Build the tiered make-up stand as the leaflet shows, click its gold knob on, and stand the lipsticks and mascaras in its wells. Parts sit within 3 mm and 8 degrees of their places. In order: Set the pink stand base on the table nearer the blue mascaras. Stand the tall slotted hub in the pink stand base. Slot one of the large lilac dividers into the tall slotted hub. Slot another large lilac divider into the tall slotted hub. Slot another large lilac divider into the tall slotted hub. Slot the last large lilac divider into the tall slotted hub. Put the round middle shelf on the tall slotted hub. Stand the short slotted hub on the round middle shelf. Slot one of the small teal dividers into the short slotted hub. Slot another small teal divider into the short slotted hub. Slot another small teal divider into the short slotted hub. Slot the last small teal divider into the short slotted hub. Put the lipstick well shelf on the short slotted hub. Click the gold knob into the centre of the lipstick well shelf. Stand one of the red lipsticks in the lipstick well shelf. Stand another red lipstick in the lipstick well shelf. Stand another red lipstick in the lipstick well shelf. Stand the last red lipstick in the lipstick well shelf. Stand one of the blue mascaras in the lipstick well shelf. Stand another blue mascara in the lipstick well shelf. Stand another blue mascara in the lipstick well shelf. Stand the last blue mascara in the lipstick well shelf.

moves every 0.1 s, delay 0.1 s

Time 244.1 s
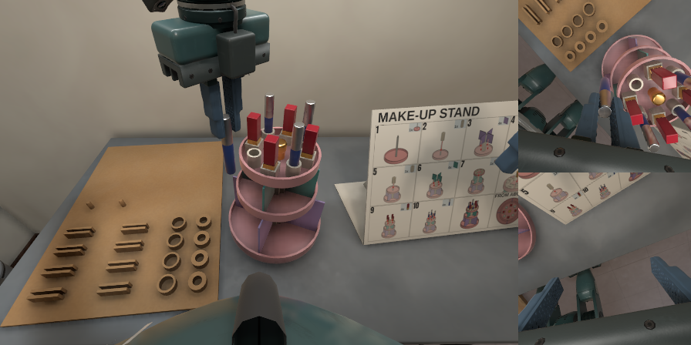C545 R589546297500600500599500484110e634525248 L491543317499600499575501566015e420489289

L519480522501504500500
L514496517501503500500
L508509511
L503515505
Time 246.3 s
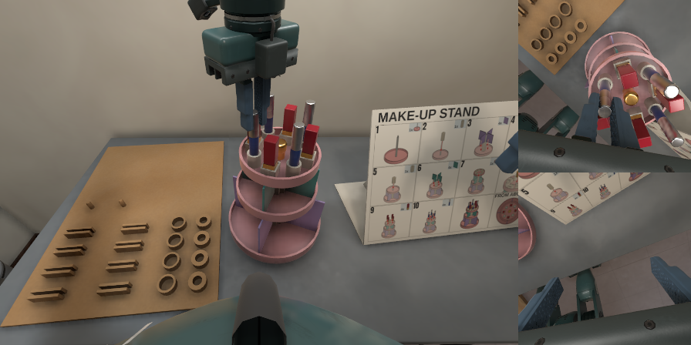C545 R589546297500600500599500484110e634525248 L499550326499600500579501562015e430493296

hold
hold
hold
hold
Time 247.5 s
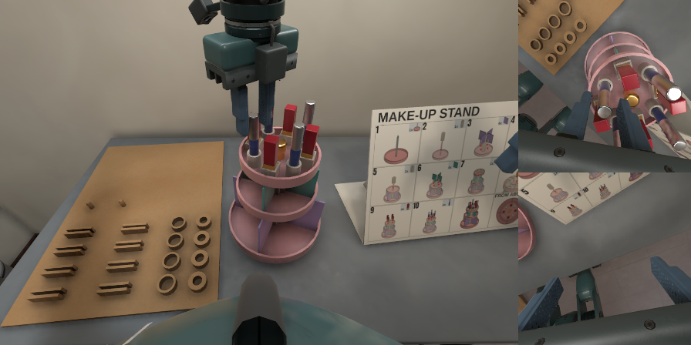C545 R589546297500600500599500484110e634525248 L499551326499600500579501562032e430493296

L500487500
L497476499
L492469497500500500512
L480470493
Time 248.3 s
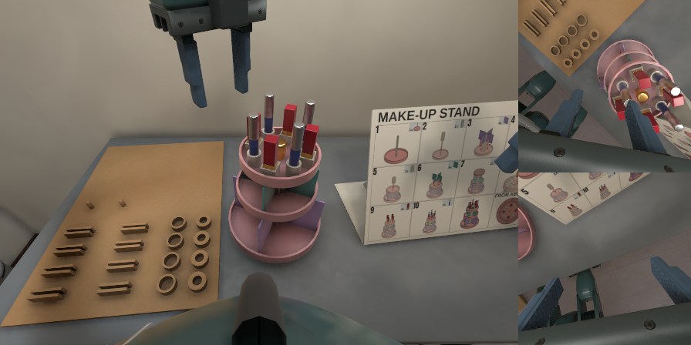C545 R589546297500600500599500484110e634525248 L488536322499600500579501562054e419488288

L455489484499500500507e462505478
L459491485e467506480
L466494488500500501500
L477500492
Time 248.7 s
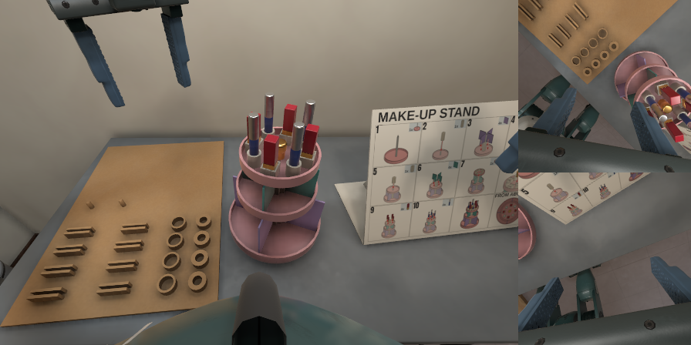C545 R589546297500600500599500484110e634525248 L467531314500600500579500562069e403490279

L488507496
L496508499
hold
L500501500
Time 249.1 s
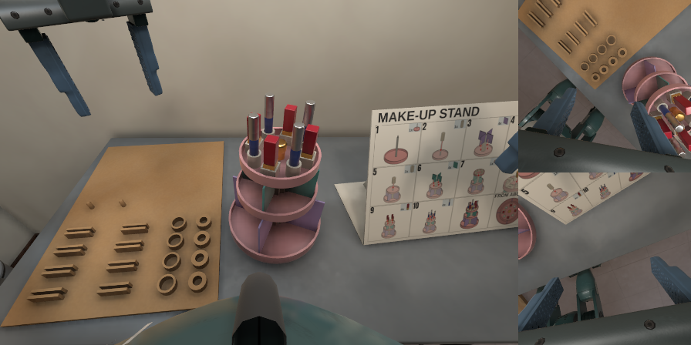C545 R589546297500600500599500484110e634525248 L461533312499600500579501562069e397493276

hold
hold
hold
hold
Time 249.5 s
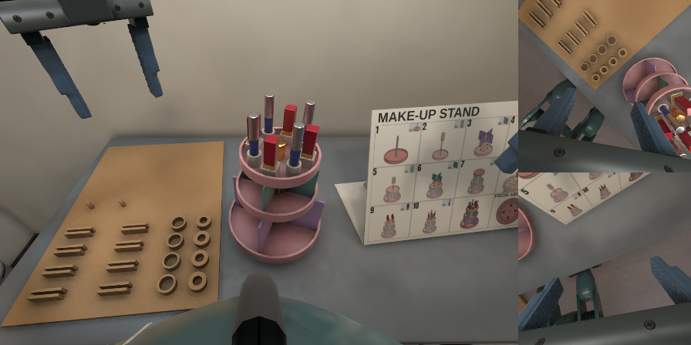C545 R589546297500600500599500484110e634525248 L461533312499600500579501562069e397493276

hold
hold
hold
hold
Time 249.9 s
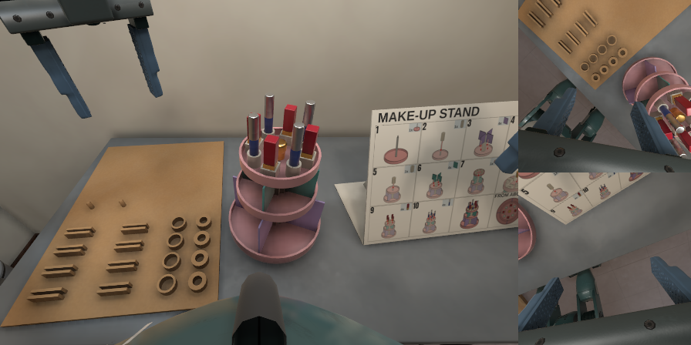C545 R589546297500600500599500484110e634525248 L461533312499600500579501562069e397493276

done
